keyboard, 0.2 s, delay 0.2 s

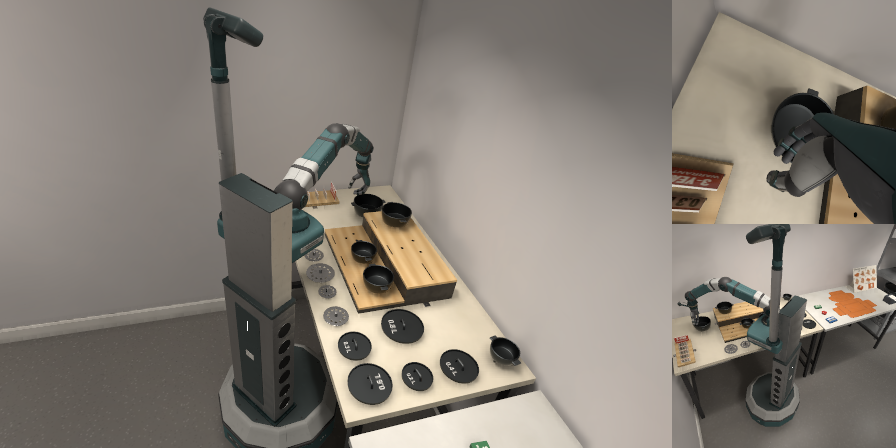R 158 1027 1793, -60 80 11, 78 61 -17, 21, tips 15 29 124, 24 65 126, 6 65 125. Base. Camera 1151, 4 57 82, 100 -7 0

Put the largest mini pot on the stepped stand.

B 8 0 -4.2
